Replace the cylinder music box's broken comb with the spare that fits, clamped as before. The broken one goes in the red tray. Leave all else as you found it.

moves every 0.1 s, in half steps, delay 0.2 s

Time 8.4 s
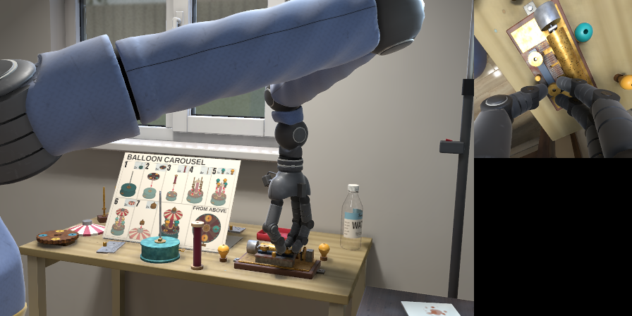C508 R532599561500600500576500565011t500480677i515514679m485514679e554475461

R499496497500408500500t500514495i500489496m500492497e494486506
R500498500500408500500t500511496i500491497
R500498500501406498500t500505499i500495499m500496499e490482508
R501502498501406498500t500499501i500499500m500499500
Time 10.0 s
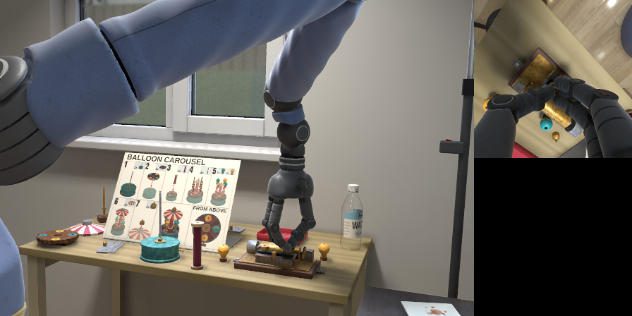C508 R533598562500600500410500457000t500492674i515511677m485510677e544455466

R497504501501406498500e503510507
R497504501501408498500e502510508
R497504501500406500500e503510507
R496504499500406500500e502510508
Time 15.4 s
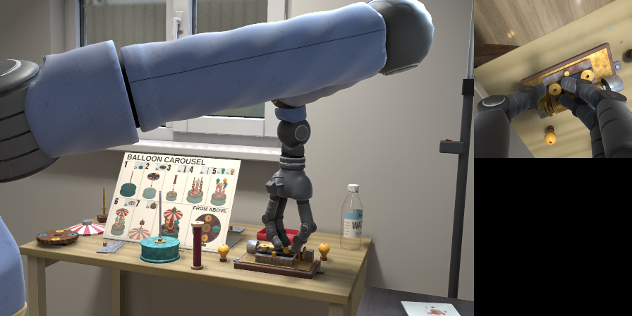C508 R533597561500600500438500579022t500477677i515521678m485521678e557484458

R495498497499594502500e502516504
R496496499499594502500
R496496502500594500500
R497498501500592500500e502516504
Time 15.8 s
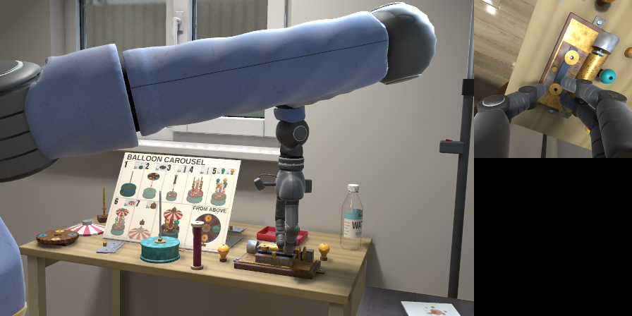C508 R532597560500600500506500600022t500477677i515521678m485521678e558487458

R496498499500594500500
R496498499500576500500t500502500i500499500m500499500e501508503
R497506501500536500500t500505498i500497499m500497499e499496502
R497506501t500505500i500495500m500495500
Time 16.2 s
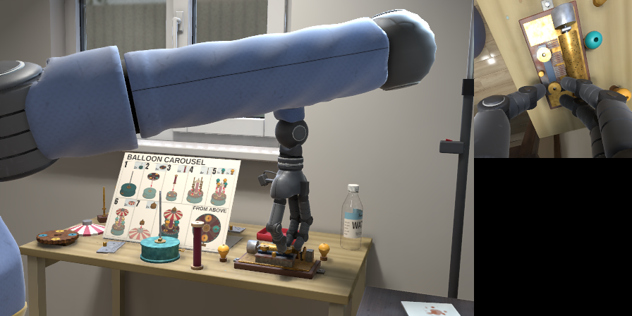C508 R532597561500600500571500571022t500477677i515521678m485521678e558490458

Rt500505500i500495500e497488501
R498498499500498500500m500496501e496484502
Rt500498500i500501500m500496500e496484502
R498498499500498500500i500501500m500495500
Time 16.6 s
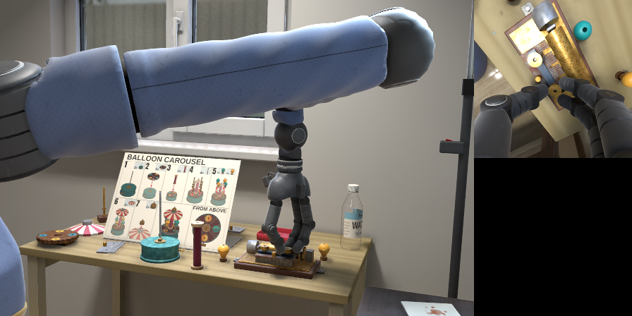C508 R532599561500600500581500558014t500482676i515518678m485518678e558487459

Rm500495500
R498498499500480500500t500501500i500499500m500499500
R498496499500444500500t500505499i500496499m500498499e497490501
R498496499501416498500t500508498i500494498m500496498
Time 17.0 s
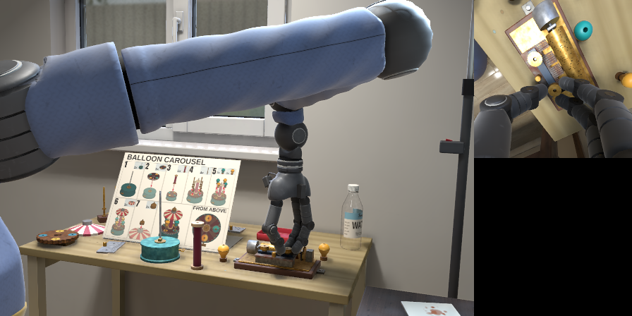C508 R532599561500600500580500559014t500480676i515518678m485514678e557485459

R499496497501408498500t500509496i500493497m500495497e497488501
R499496497500408500500t500508497
R498496499500406500500t500508497i500492497m500494497e496488502
R500494500501406498500t500507498m500494498
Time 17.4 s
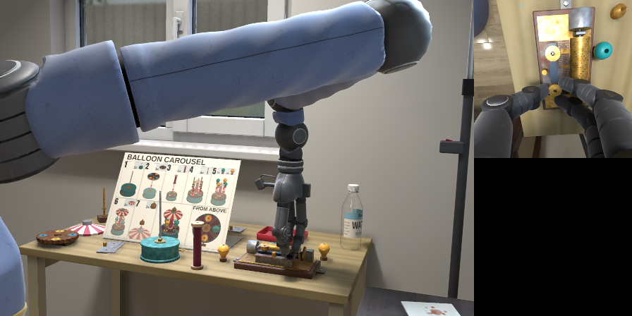C508 R532599560500600500537500593010t500483676i515517678m485513678e556482459

R498494499501408498500e495488504
R498496499500412500500
R498496499500412500500
R498496499501410498500
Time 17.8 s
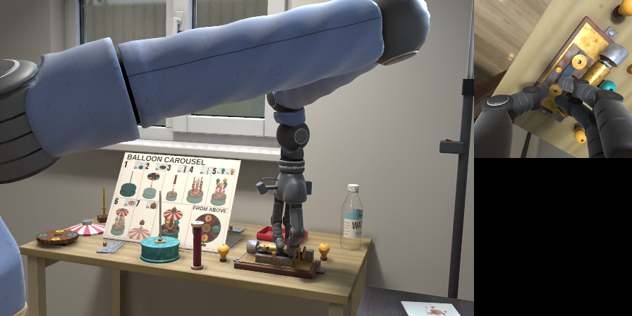C508 R533599561500600500475500597009t500484676i515517678m485513677e555479459

R498496499501406498500
R497496501501406498500
R497496501501406498500e492484509
R497496498500406500500
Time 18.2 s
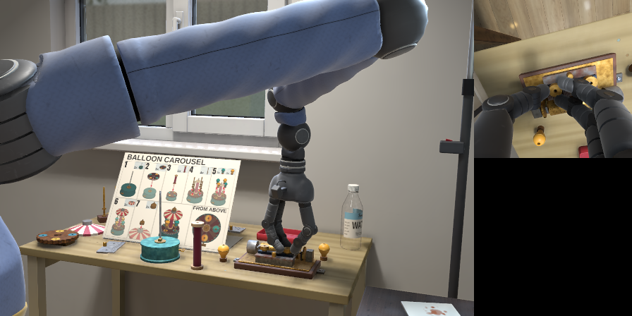C508 R533599561500600501414499551009t500484676i515516678m485513678e554477460

R497496498498406499500
R498496499499406497500t500508497i500494499e491482510
R498496499501406498500
R497496498500406500500e491480506
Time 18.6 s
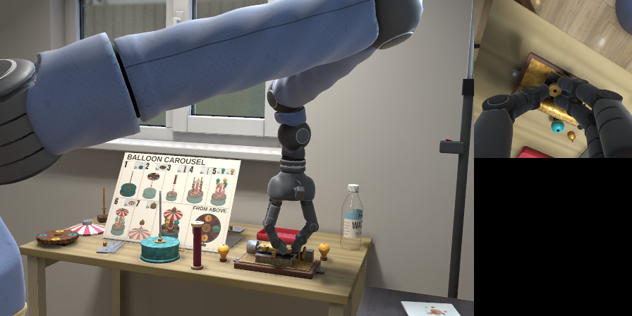C508 R533599562499600500402499481009t500483676i515516677m485513678e553473461

R497498498500406500500
R497498498501404498500
R497496498501404498500e488478511
R498496496501404498500
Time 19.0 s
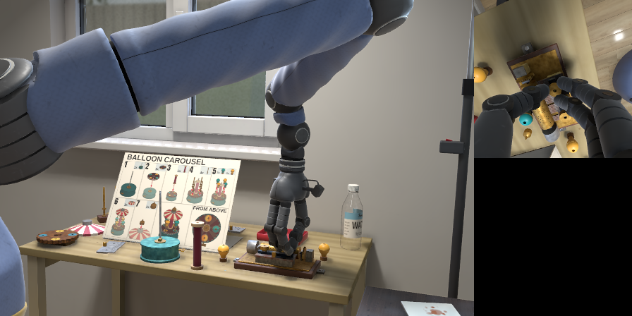C508 R533599562499600500439499421009t500483676i515516678m485512678e550468463

R498498496501402498500
R499498497499402497500e484478513
R499496497499402497500
R498496496500402500500e484476513
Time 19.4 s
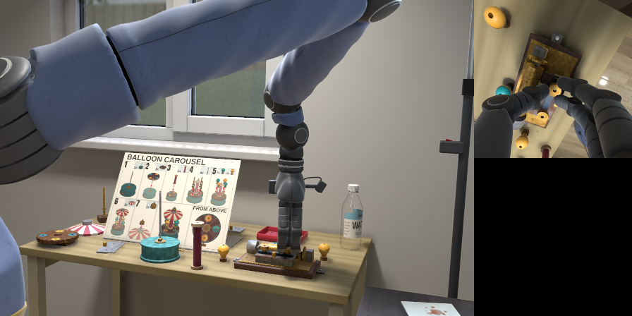C508 R532599562499600500509500400009t500483676i515515678m485512678e548463464

R499498497500402500500
R499498497501406498500
R499496497501406498500e494494506
R499496497501406498500e499502502
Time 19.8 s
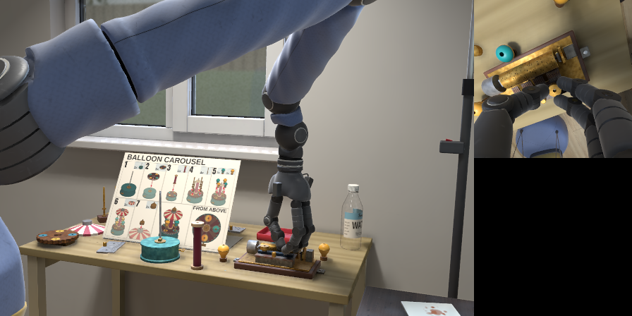C508 R532599562500600499575500434008t500483677i515515678m485512677e544456467

R499498497501406498500e502504501
R499498497501406498500e503506502
R499498497500432500500
R498498499500470500500
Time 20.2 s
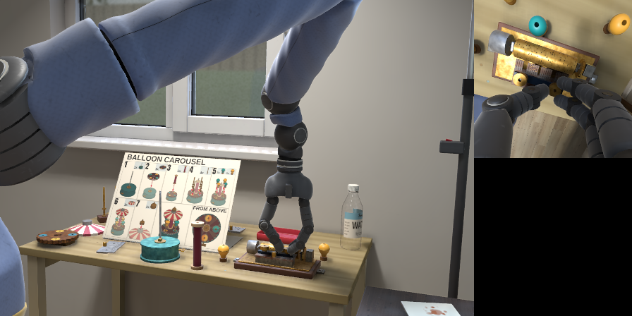C508 R532599561500600500600500491009t500483677i515515678m485512677e543454467

hold
hold
R498496499t500506498i500496499m500497499e508518498
R498494499t500502500i500499500m500499500e513522495
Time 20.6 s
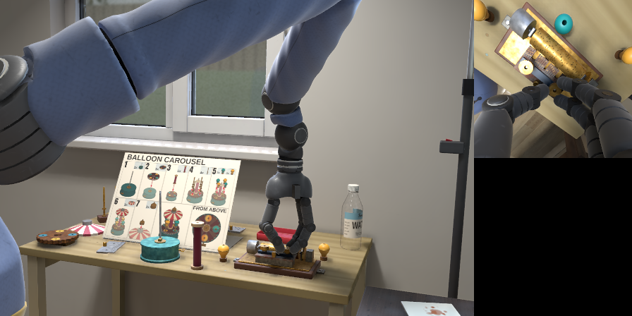C508 R532599561500600500595500530008t500483676i515515678m485512677e543454467

R498490499t500499500i500501500m500501500e509514497
R498486499500508500500t500498500i500502500m500502500
R497488501500542500500t500497499i500503499m500504499
R497492501498578499500t500495500i500505500m500506500
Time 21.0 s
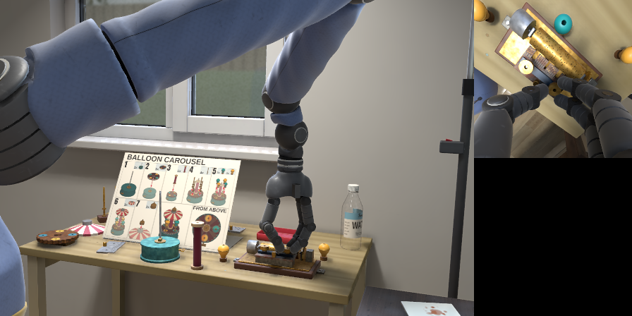C508 R532598561500600500595500530010t500482677i515516679m485513678e544456466

R499498502498594499500t500497500i500504500m500507500
R499498502500598500500e514530497
R499498502500598500500
R499496502500598500500
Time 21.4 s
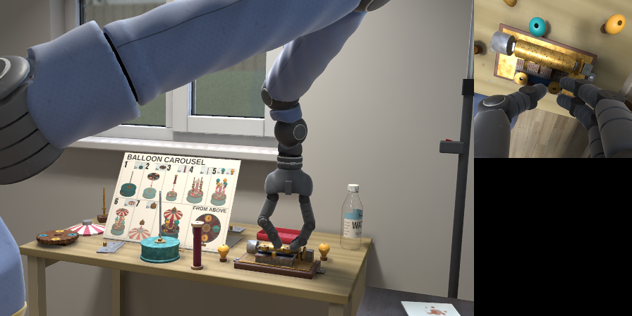C508 R532597561500600499598499480019t500478677i515520678m485518678e546460465

R500498500499598502500e514528497
R500496500499598502500
R500496500500598500500
R500498500500594500500e511526495
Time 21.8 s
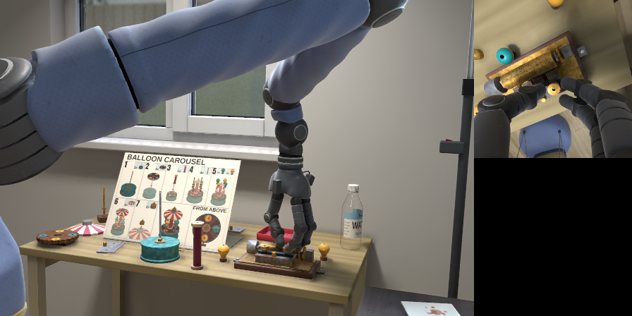C508 R532597562500600499558500418021t500478677i515521679m485521678e549465463

R500498500500592500500
R498496499500594500500
R499496497500594500500e509522497
R501498498500594500500
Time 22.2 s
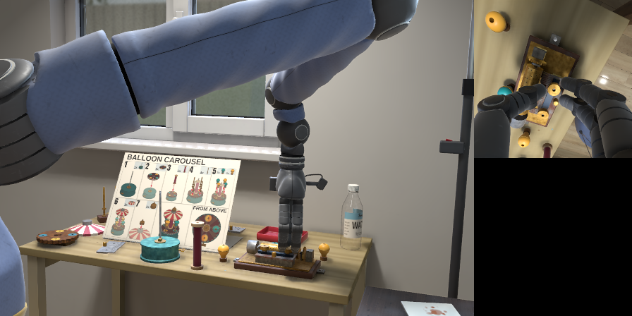C508 R533597562500600500488500401021t500478677i515521679m485521678e552471462

R498498499499594502500
R499498497499594502500e508520496
R499496497500594500500
R498496496500594500500
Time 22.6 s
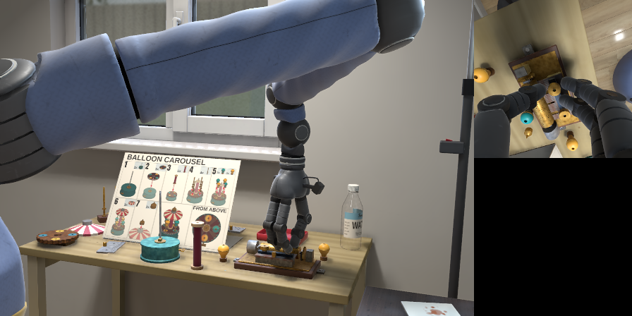C508 R533597561499600500425500434021t500478677i515521679m485521678e554476460

R498498496499594502500e507520497
R498496499499594502500
R497496498500594500500
R498498496500594500500e506520499
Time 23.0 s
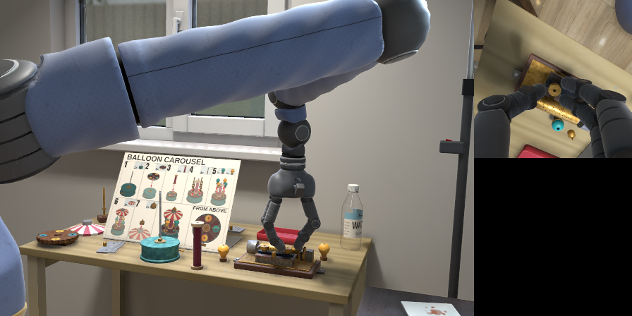C508 R533597561500600500400500491021t500478677i515521679m485521678e555479459

R497496498499594502500
R497496498499592502500
R497498498500594500500e504518501
R496498499500594500500
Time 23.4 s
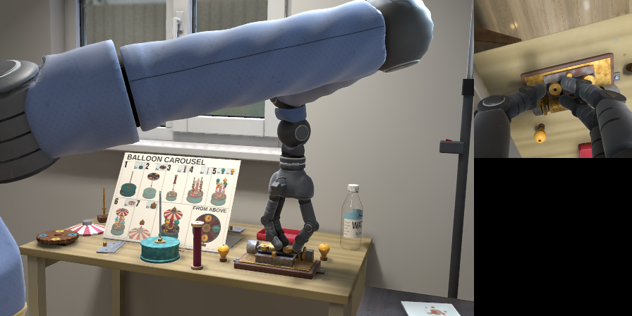C508 R533597561500600500425499566021t500478677i515521679m485521678e557483458

R494496498499594502500e503516502
R495498497499594502500
R496496499500594500500e502518504
R496496499500594500500
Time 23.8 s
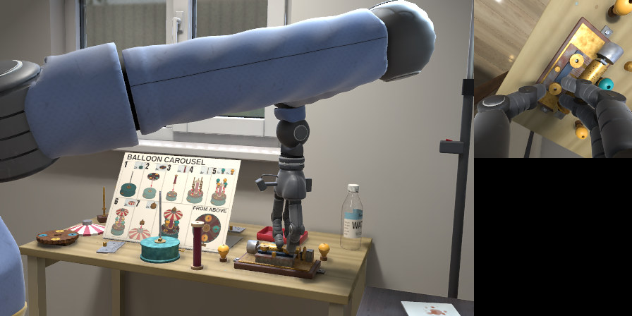C508 R533597560500600500488500599021t500478677i515521679m485521678e558486458

R494496501500594500500e502516504
R497498501500594500500
R497500501500576500500t500502499i500498499e501508503
R497506501500538500500t500505498i500495498m500498499e499496502
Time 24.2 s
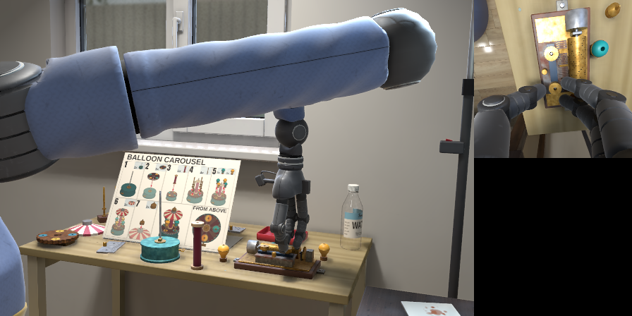C508 R532597560500600500557500582021t500478677i515521679m485521678e558489458

R497506501t500505500i500494500m500496501
R498500499500498500500e497486501
Rt500498501i500497501m500497501e495482504
Rt500497500i500501500m500495500e496484502
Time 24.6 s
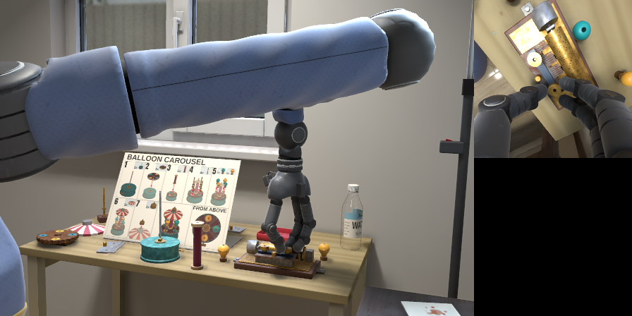C508 R532599561501600500581500558015t500481675i515518677m485520677e558489459

R497498501500498500500m500494500
Rm500494500
R497498498500480500500m500498499
R498496496500444500500t500503499i500496499m500498498e498492499
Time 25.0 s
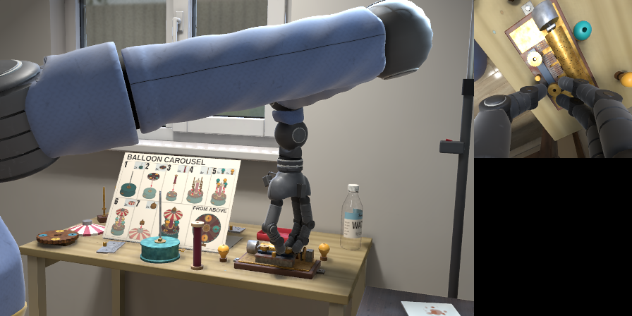C508 R532599561500600500580500559015t500479676i515518678m485515678e557485459

R499496497500418500500t500507498i500493498m500496497
R498496499501408498500t500509497i500491497m500494497e496488502
R498496499501406498500
R498496499501406498500m500494498e495488504
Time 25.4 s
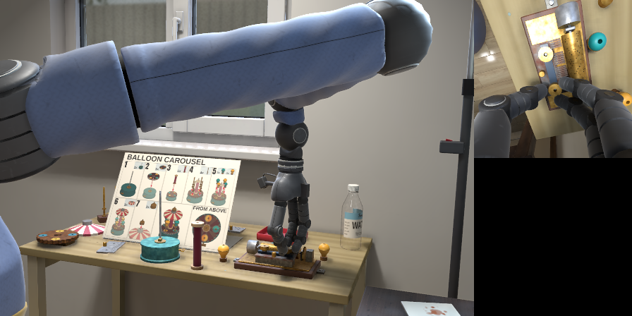C508 R532599560500600500553500585012t500481676i515518678m485513677e556483459

R498496499500406500500
R498494499500408500500e496488502
R498496499500412500500
R497496498501412498500
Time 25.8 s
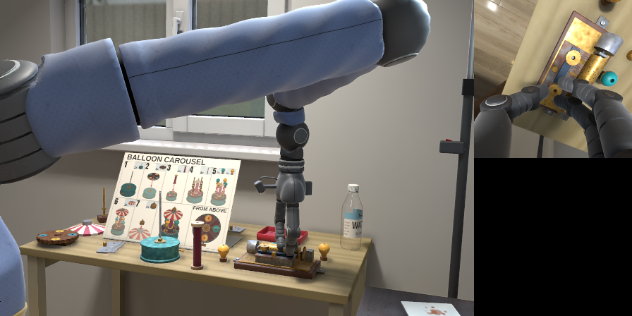C508 R533599561500600500483500599009t500483675i515517678m485512677e555480459

R497496498501410498500
R498496499501406498500
R498496499500404500500
R497496498498406499500e492484509
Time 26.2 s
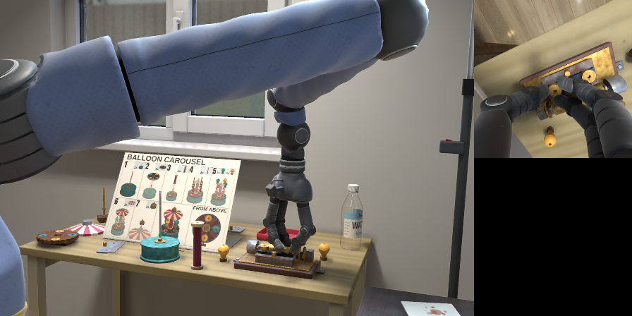C508 R533599561500600501425500566009t500483675i515516678m485512677e555477459

R497496498499408497500
R497496498501406498500e493484507
R499496497500406500500
R499496497500406500500e491482510
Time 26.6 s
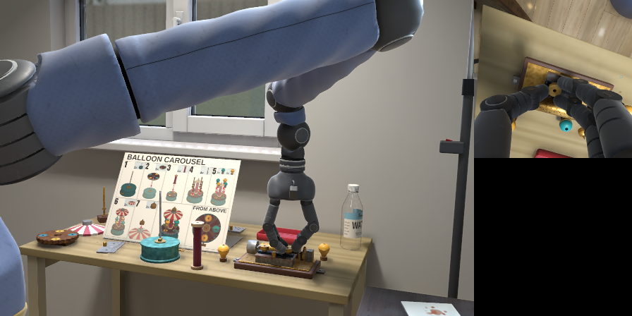C508 R533599562500600500400500500009t500482675i515516678m485512677e553474461

R498496499501404498500
R499496497501406498500
R499498497501406498500e488480511
R498496499499404497500
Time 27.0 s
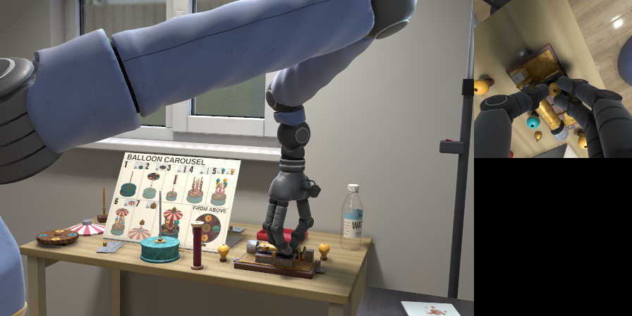C508 R533599562499600500426500433009t500482675i515516678m485511677e551469462

R498496499499402497500
R499498497501402498500e488480511
R499496497501402498500
R499496497501402498500
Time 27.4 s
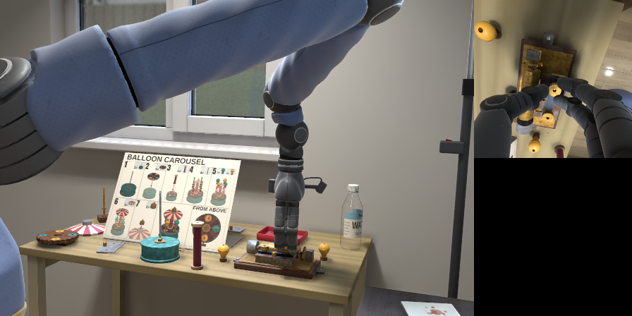C508 R532599562500600499490499400009t500482675i515515678m485511677e548464465

R499498497501402498500e484480513
R499496497501402498500
R498496499501406498500
R498498499500406500500
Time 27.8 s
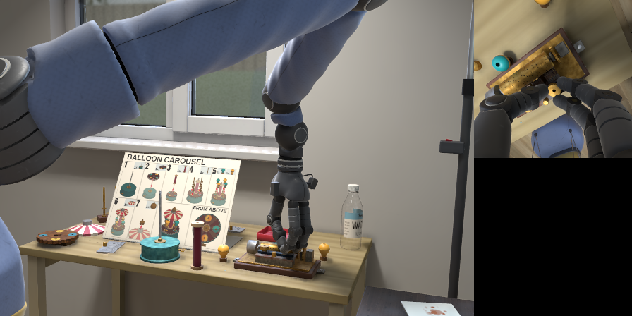C508 R532599562500600500553500415009t500482675i515515677m485511677e545458466

R499496497500406500500e497498505
R498496499501406498500t500507498i500496499e504508501
R497498498501408498500e504508501
R497498498501430498500
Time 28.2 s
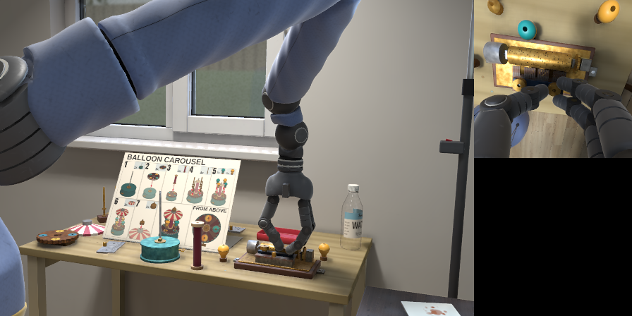C508 R532599561500600500598500482009t500482675i515515677m485511677e542454467

R498498499501470498500
R497496501500494500500
hold
R497498501i500494498
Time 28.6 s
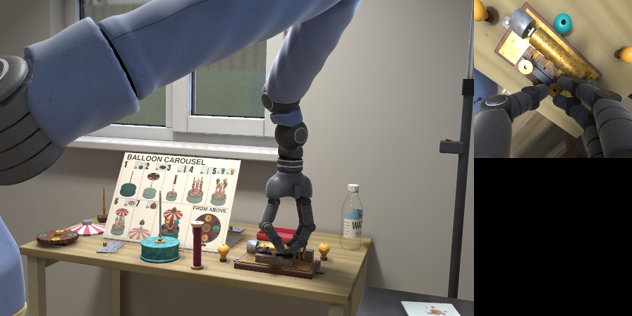C508 R532599561500600500595500530008t500482676i515516678m485511677e542454467

Rt500503499i500497499m500498499e507514500
R498496499t500499500i500501500m500501500e512522496
R498494499500502500500t500498500i500502500m500501500e511516495
R498488499t500497500i500503500m500503500e506508499
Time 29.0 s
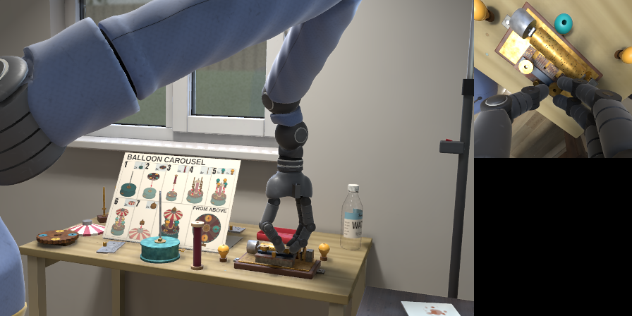C508 R532599561500600500595500530009t500482676i515516678m485511677e543454467

R497488501500528500500t500497500i500503500m500503500
R497492501500566500500t500498500m500503500
R498498499498590499500t500499500i500503500m500506500
R499498502500598500500i500502500e513528499
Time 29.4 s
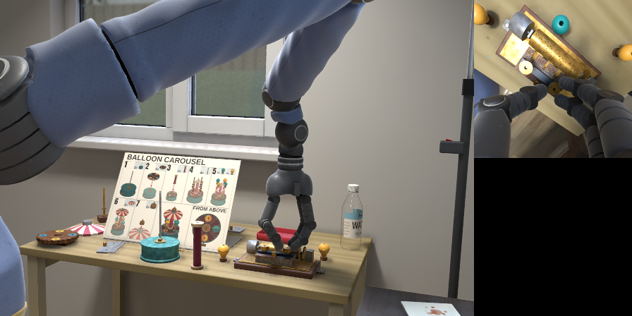C508 R532597561500600500598500522014t500479676i515519678m485514677e545456465

R499498502500598500500m500505501
R499494502500596500500t500499501m500503501
R499496502499598502500
R500498500499598502500e513528499
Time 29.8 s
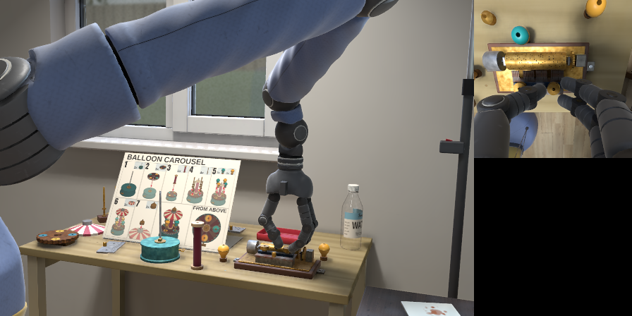C508 R532597561500600500588500452019t500478676i515521678m485519677e548462464

R500498500500598500500m500501500
R500496500500596500500
R500496500500594500500e508524498
R498498499500592500500
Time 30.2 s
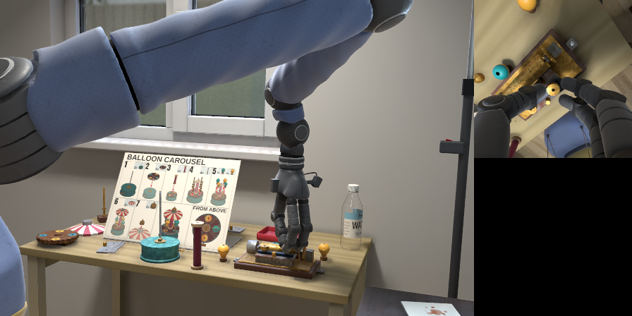C508 R532597561500600500530500405021t500477677i515521678m485520678e551468462

R498498499499592502500
R501496498499594502500e508522498
R501498498500594500500
R498496499500594500500
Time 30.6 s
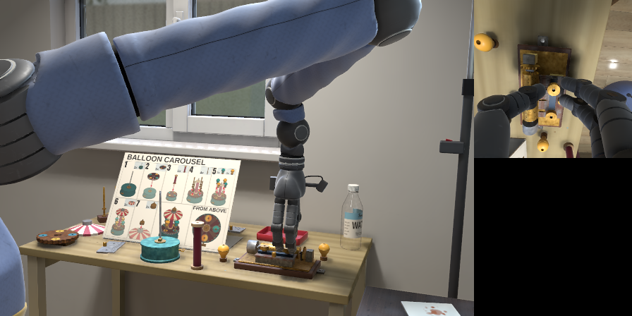C508 R533597562499600500460500409022t500477677i515521678m485521678e553473461

R499496497499594502500e507524500
R499498497499594502500
R497498498500594500500e506518499
R498496496500592500500
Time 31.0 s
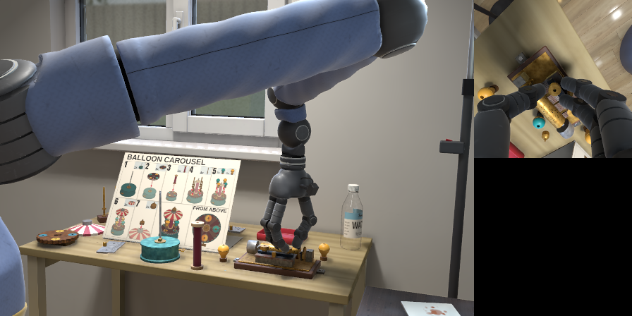C508 R533597561499600500409499458022t500477677i515521678m485521678e555477460

R497494498500594500500
R498498496499594502500e506518499
R497498498499594502500
R497496498499594502500
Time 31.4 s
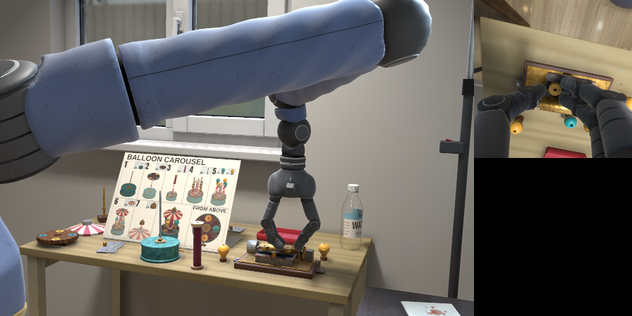C508 R533597561500600501404500529022t500477677i515521678m485521678e556481458

R497498498500592500500e504518501
R497498498500594500500
R494496498499594502500
R494498498499592502500e502516504
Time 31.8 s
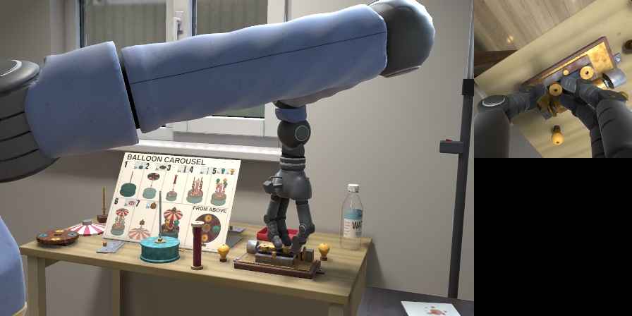C508 R533597560500600500447500585022t500477677i515521678m485521678e557484458

R496496499500594500500
R496494499500594500500
R496498499500594500500e501514506
R497498501499594502500
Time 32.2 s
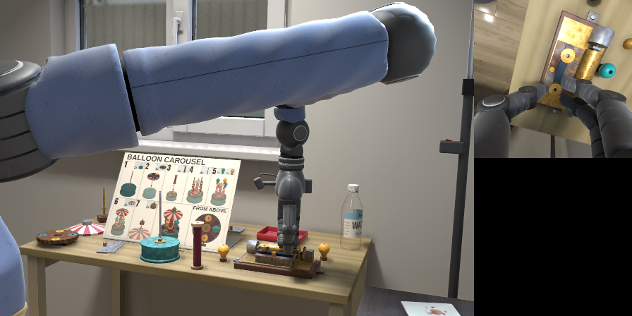C508 R532597560500600500517500599022t500477677i515521678m485521678e558487458

R496496502500588500500t500501500i500499500e502510501
R497504501500552500500t500504499i500497499m500497499
R497506501500516500500t500504500i500496500m500497500e499494502
R498504499t500505500i500495500m500495500
